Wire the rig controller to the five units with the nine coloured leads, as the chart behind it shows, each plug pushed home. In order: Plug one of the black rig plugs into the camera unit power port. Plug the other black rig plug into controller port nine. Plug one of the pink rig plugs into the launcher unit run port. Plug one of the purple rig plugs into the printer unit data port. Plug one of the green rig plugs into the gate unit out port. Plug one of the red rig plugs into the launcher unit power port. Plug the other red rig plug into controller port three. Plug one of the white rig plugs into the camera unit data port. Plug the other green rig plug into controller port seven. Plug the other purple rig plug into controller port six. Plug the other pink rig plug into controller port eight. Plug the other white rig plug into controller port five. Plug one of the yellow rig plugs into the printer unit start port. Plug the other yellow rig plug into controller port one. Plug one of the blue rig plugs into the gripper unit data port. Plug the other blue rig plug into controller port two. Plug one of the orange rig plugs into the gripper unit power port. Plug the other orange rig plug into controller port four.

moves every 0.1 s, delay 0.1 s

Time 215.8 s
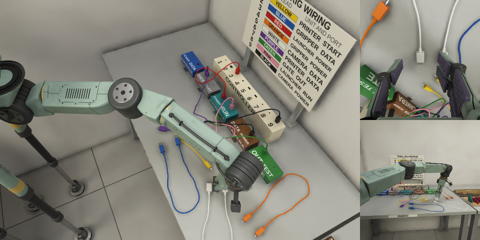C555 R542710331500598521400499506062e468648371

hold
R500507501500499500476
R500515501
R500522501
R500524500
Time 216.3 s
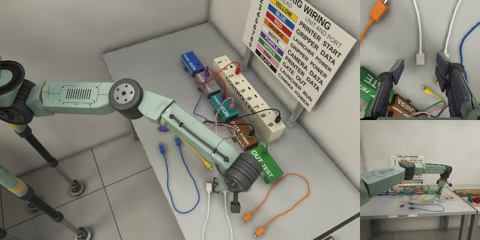C555 R542713331500598521400499505054e469650371

R500520500
R500513500
R500505500
R500502500
R500502500499500500462
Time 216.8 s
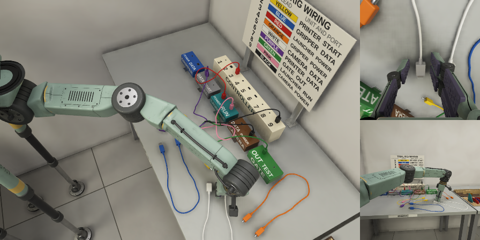C555 R542721331500598521400499505038e469654372

hold
hold
hold
hold
hold
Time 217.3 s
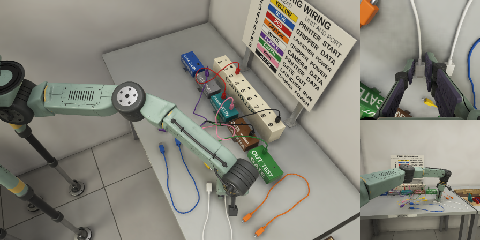C555 R542721331500598520400499506018e469654372

hold
hold
R501500500
R501489500
R500477500
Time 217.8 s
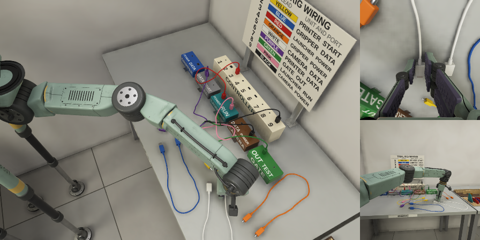C555 R542721331500598520400499505017e469654372

R500469500e497482498
R499471500
R500482499
hold
hold
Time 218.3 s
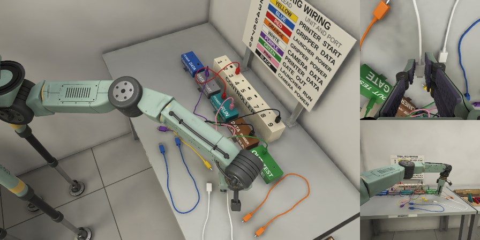C555 R542709331501598520400500505017e468648372

R500500501
R500498501500501500500
R500493503499510500500
R499486505498522500500
R498478509497535501500
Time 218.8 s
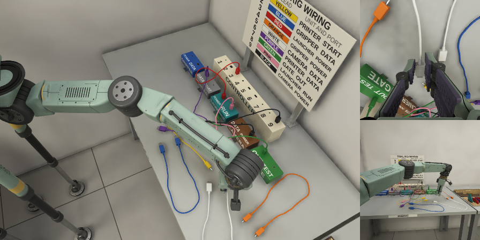C555 R542708332501598520401499511017e468647373

R498473511496544502500e496480535
R498470512496548503500e494481533
R499469512496550503500e494485530
R499470512497549504500e495491523
R500470513498549505500e496492515
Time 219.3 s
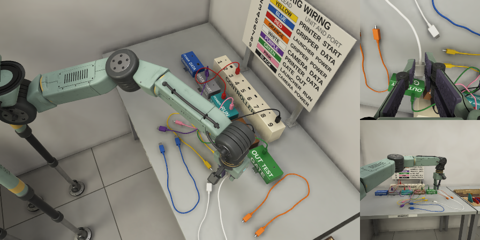C555 R541694337510599509435500576017e466638390

R500470513499550505500e498494507
R501470513500550505500e498495501
R500473514500549506500e499495495
R500475516502550506500
R500482520503549507500
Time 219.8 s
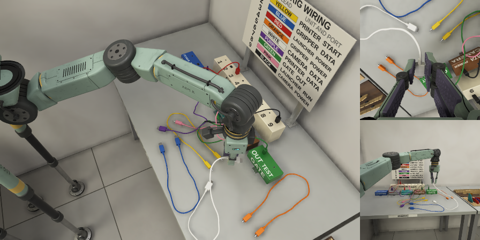C555 R541679344505600499516500599017e464635394

R500488524505550507500
R501496528508549507500
R502500529510548507500e499498488
R504502529512547506500
R507501529514548504500
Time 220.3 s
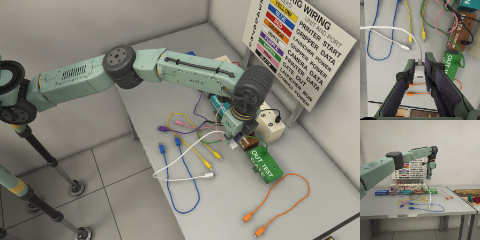C555 R541674356495599509586500552017e465635388

R508503527518547502500
R508505524523544500500e495491517
R507507520528540496500e491485524
R506508520530538492500e487482533
R503510520528536488500e486489544
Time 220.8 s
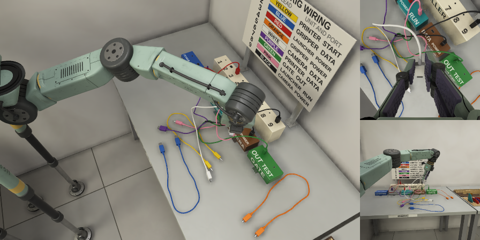C555 R545676369512589543597499474017e463631393

R500511521526535485500e486502553
R500512522524535481500e483516564
R501513523522535477500e479525568
R509518523518529477500e480525555
R520526524515523478500
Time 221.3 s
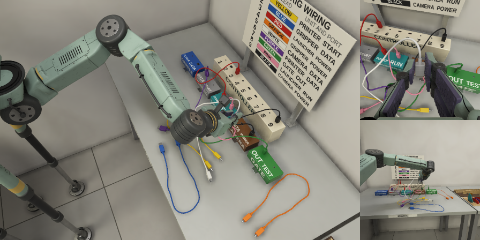C555 R546681381567552553563500422017e455633421

R529532521510514482500
R530534517506507487500
R522531511503502493500
R511528505
R504524504500500499500
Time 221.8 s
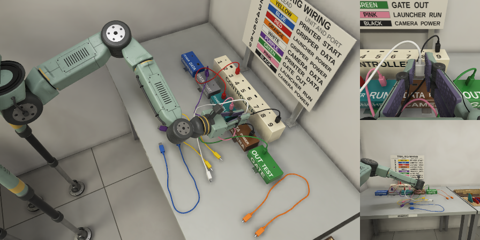C555 R558696390588523542543500410017e453647431

R502521507
R502513509
R502506510
hold
R501501503
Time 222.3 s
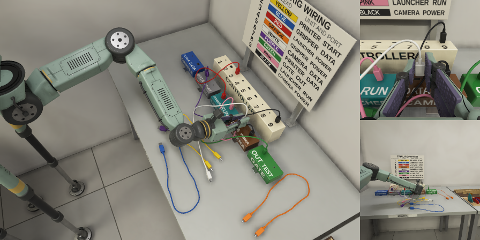C555 R559704394588522542543500410017e453652432

hold
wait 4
R500501501
hold
hold
hold
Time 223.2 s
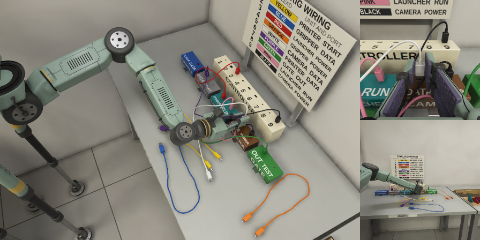C555 R559704394588522542543500410017e453652432

R499503500499500499500e501498498
R498505501e500500500
R499507501499500499500
R500509501
R500510500
R500512500
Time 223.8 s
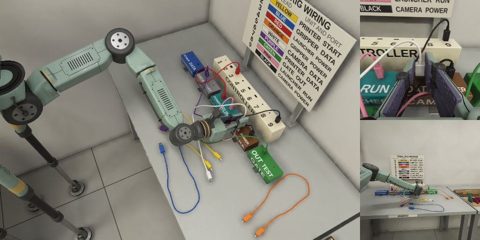C555 R559706395588521542543498410017e453653432

R500514501
R500516500
hold
hold
R500505501
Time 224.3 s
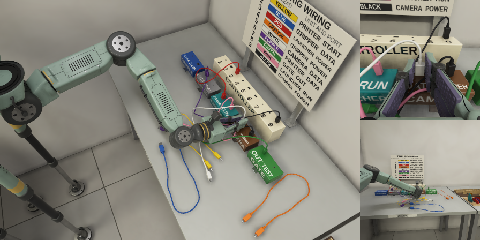C555 R559709395589519542543498410017e454656431

R500500501
R500499501
hold
hold
R499500500500500500513
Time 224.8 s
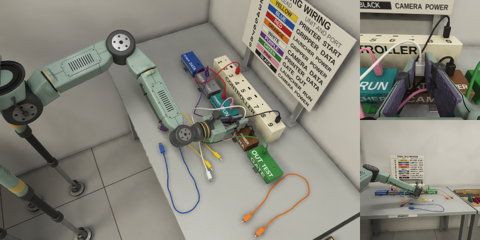C555 R559708395589521541543498410017e453655432

hold
hold
R499501500
R494500497
R487496494499500502500
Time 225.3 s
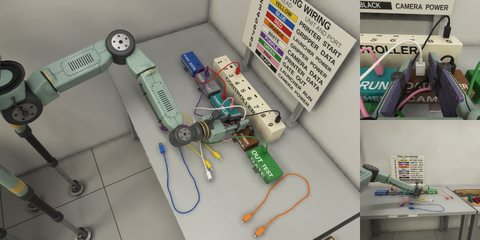C555 R559708395589521541543498410030e453655432

R481484491496500511500
R479472491492499521500
R479463491488498528500
R480460492486497531500e485456502
R480459494485493530500e492472498
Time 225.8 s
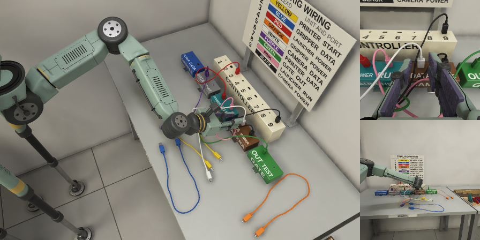C555 R550699391580546539544499410030e449643435

R476458497484488528500e499488495
R472464500483483526500e504494492
R470470502483479524500e505492489
R470480505482475521500e505495491
R471491506483473517500e502499496
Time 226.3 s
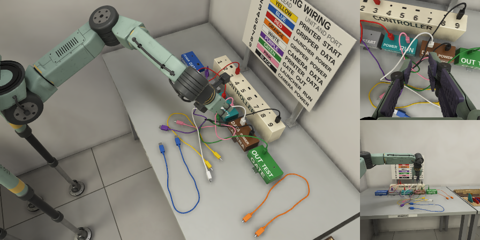C555 R537680390541585533564499423030e447634433

R471499508482472514500e497500504
R472502508483473512500e493503510
R476503508485476510500e492506513
R482503506488483507500
R490502503493490503500
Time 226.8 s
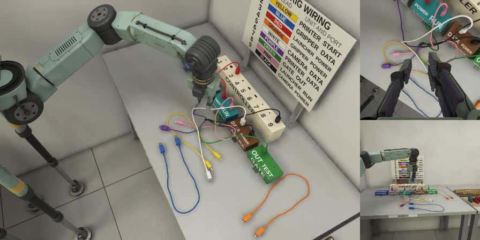C555 R523678394508599515591499459030e445635435

R496501502
R500500500
R501500500500500501500
hold
R500500500
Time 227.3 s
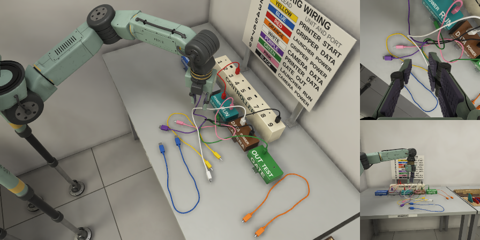C555 R520679394504599509594500467030e444636438

R500501498500499500500
R502504489499496500500
R505508476498491500500
R508512461497486501500e517503479
R510516449495481501500
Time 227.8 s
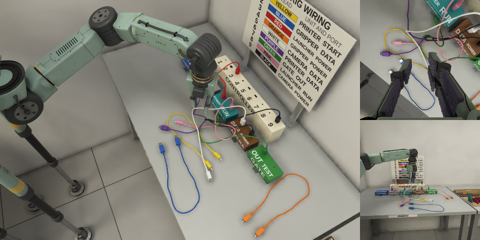C555 R521680390503600508596500472030e447637435

R511519446495480500500
R510523450495481500500
R509528455495484500500e517514477
R507532460496486499500e513514482
R505536465496488499500e511517486
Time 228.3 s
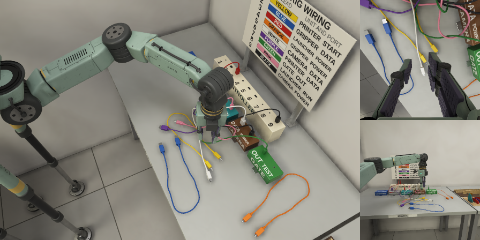C555 R526691365500600500600500505030e457643422

R504536471496490499500e509520490
R504532478497492499500e507518492
R503523484498495499500e505511493
R501512492499497499500
hold
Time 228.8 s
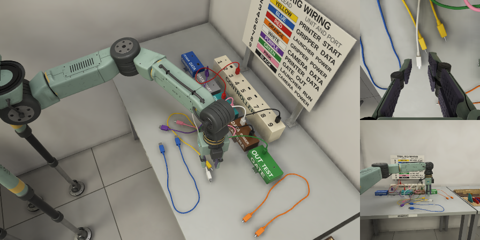C555 R528707351501600496598500521030e462651416

hold
hold
R500504498501500500500
R501509495502499501500
R501516492503498501500
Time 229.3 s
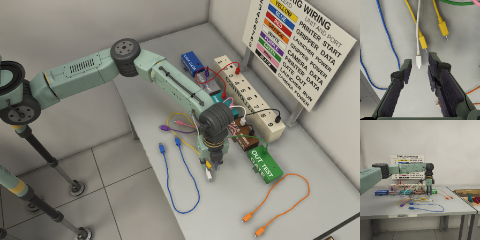C555 R529709350502600496597499522030e462651415

R501521490503498501500
R500520492
R500517496501499500500
R500511499501499500500
R500508500501500500470
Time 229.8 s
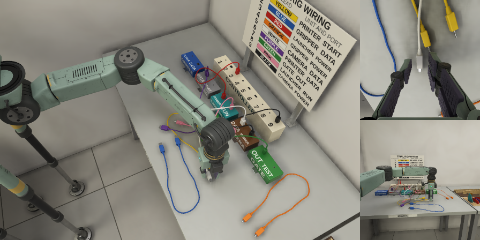C555 R529717347500600500597500525030e464655411

hold
hold
R500500500
hold
hold
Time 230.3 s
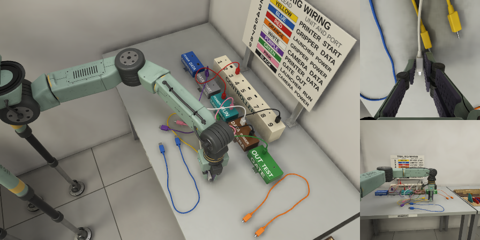C555 R529719347500600500597500525012e465656410

hold
hold
R500499500
R500491498
R502482494500500499500e500489496
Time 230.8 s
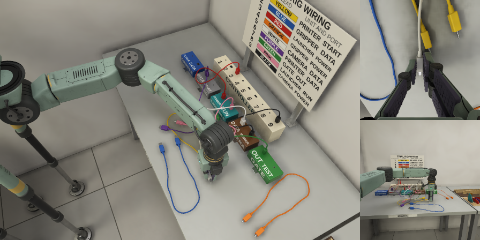C555 R529719347500600500597500525011e465656410

R505474482501503495500e502483488
R507475469502506491500e503481481
R510482455503509485500
R511492449503511482500
R512497445502512480500e505494472
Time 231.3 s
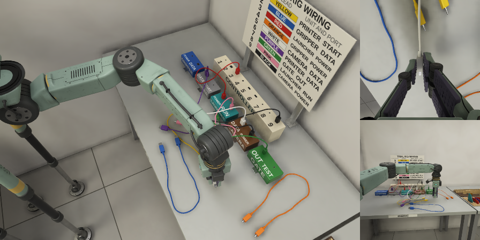C555 R532709335512599502598487518011e466649403

R512498446501512479500e504495474
R511499446500512478500e503496475
R508503447500511478500e502499477
R505507449499510479500
R503510452498510479500
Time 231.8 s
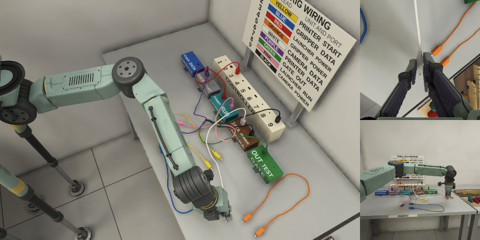C555 R537708308547589499588453497011e468647389

R499513460497510480500
R494515471497509482500
R486513495498507488500e500503512
R481511517499505495500e498497528
R482509530499504499500e496495537
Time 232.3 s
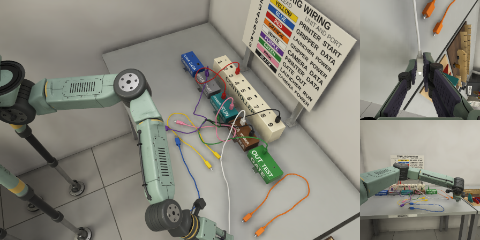C555 R535714291570570488569429487011e469651384

R485510529
R490511520500501501500
R495508511
R498505504
hold
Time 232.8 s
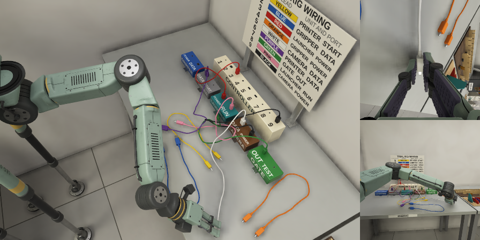C555 R529719302570569484568428485011e468651397

hold
hold
R500498500500500500513
R500496501
R496490502
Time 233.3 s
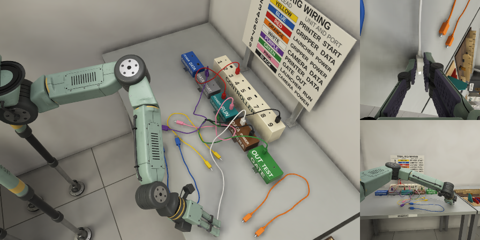C555 R529719303570569484568428485015e468651397

R491483503
R485473504
R482466508501496502500e494475506
R487465521501483507500e494472500
R494467535501470513500e495475494
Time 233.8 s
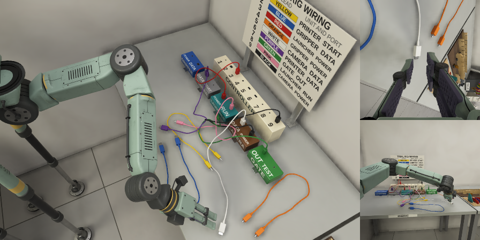C555 R522707306570571487570429488024e466644400

R500472545499461517497e497484493
R503475549497457518500e498489494
R505476551495456518500e498494499
R506476552492455518500e498497504
R506477553489455516500e497498510
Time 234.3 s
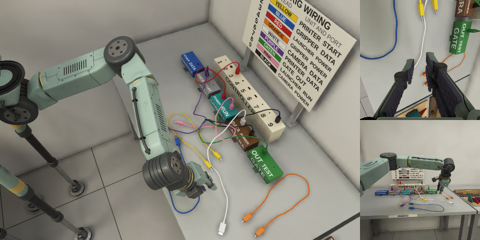C555 R523693329542588522577453544021e464636399

R506478553488456513500e496500516
R506481553487456510500e495501521
R506485552487456508500e493502524
R505490552489454505500e491502527
R504495549491454502500e491504527
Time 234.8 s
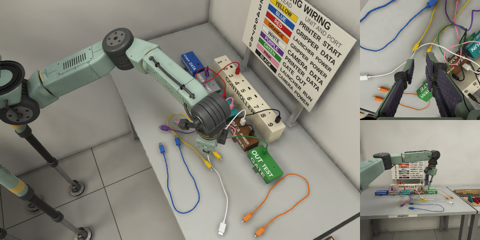C555 R526683356505598518525481595021e461636408

R503499548494454500500e489502528
R503503548496454499500e488503527
R503504547497453499500e487502526
R503505547497453498500e487503526
R503505547498454498500e486502525
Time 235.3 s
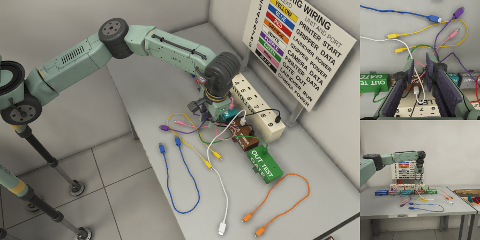C555 R527683380495600508446491584021e456637422

R504506548498453497500e485502525
R504505546498454497500e485502523
R504506548499453497500e484502522
R504511546500454497500e484503520
R506518544500456497500e488506517
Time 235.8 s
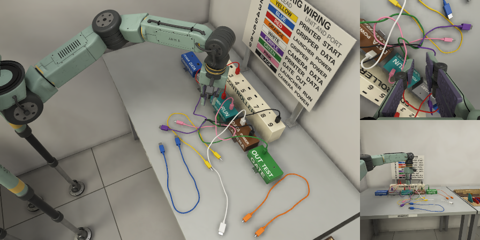C555 R529686405497600501401497517021e448639434

R507531529500467497500
R509542514501479498500
R510544499501488499500
R511538493500493500500e509516494
R510526490500497500500e510510491
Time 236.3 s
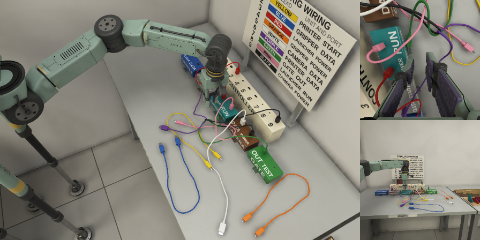C555 R533704414499600500404500472021e446646439

R508515490
R505507492
hold
hold
hold
R502501497498503498495
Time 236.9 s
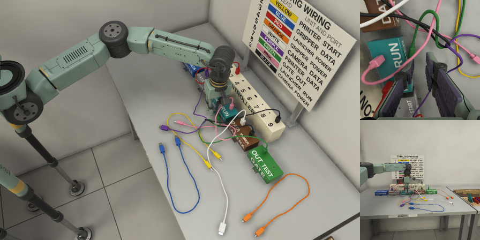C555 R536710411499600500405499470021e450650436

R504503493496508497500
R506506489493513496500
R508507486491515496500
R508508485492513496500
R507509486494510497500
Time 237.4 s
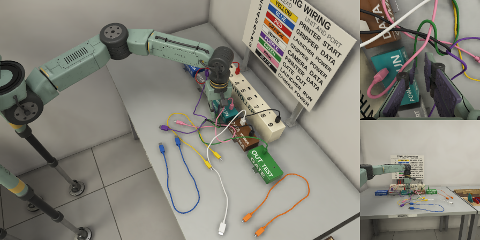C555 R538712407504600491401502485016e449653437

R506509489497506498500
R504509492
R502508495
R501507498
hold
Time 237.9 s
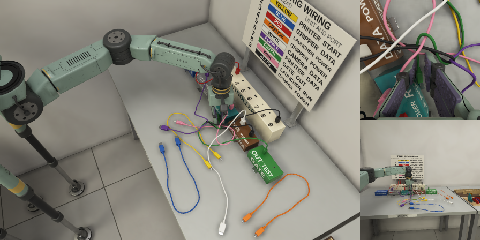C555 R541716402506599486400505494016e451658436

R500501500500500500484
hold
hold
hold
hold
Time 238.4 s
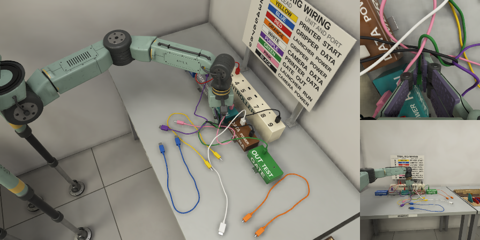C555 R541717402506599485400505495004e451658436

hold
hold
hold
hold
hold
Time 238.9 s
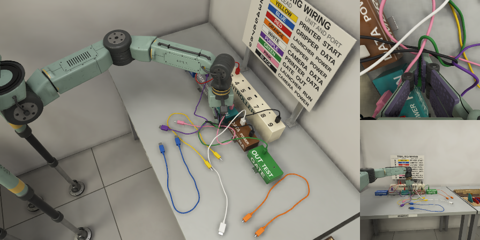C555 R541717402505599486400505494003e451658436

R498499501502492501500
R496498502504483503500e498491500
R494496503505473504500e501486498
R492493504507468506500
R490491507508471507500
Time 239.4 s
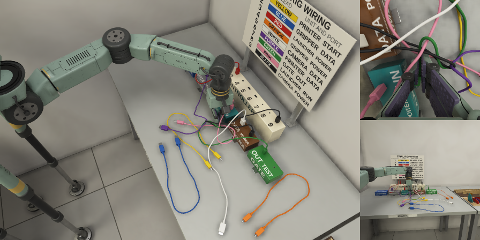C555 R540717403505599491404502473003e451655436

R489489510510479507500
R488490512509484506500
R487490513508487505500
R486492514506491505500
R487493515505494504500e496491503
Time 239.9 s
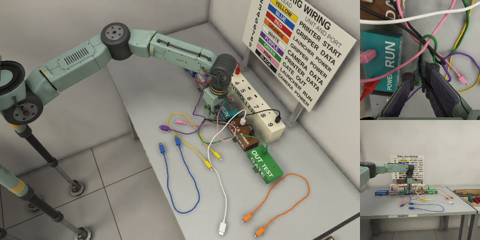C555 R534712407495600506420500439003e451649434

R489495513503496503500e495491504
R491497510502497502500
R495499505
hold
hold
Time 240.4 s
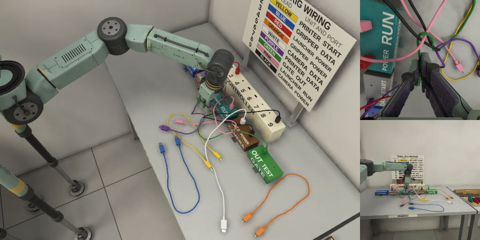C555 R529709413490599511425500434003e449646435

hold
R498500502
R495500504500499500500
R492500507500497500500
R490500509500497500500
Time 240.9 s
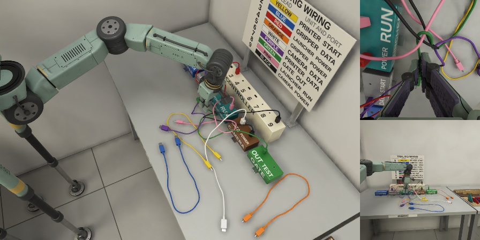C555 R528709414490599511426500433003e449646436

R489501510500497501500
R489501510500497501500
R491501507500497500500
R494501506500498500500
R497500503
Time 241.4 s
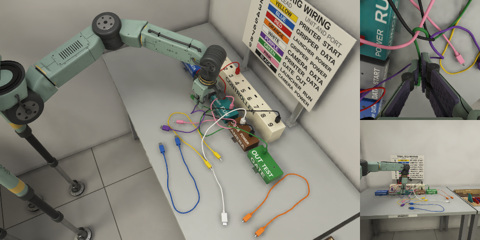C555 R523710418490599510429500429003e444645441

hold
hold
R503500497498500498500
R507501493495500495500
R512501488492500492500
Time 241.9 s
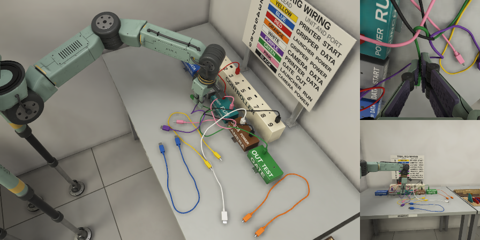C555 R523710418491599508430499429003e443646442

R515501485490500489500e493507509
R517502483488500488500e490509511
R515504485488500488500
R511508488489500489500
R507512492490500491500
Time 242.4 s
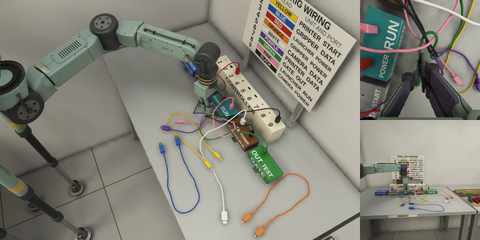C555 R530711411509599490429500429003e440650446

R504512496493500493500
R503509498495500495519
hold
hold
hold
